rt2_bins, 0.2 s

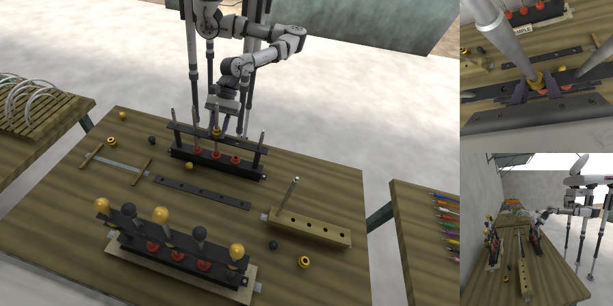R 711 199 994, 71 1 -71, 1 -100 0, 32. Base. Camera 1213 374 1556, -61 -15 -78, -30 95 5

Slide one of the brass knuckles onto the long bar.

0 128 128 127 128 128 128 255 128 128 128
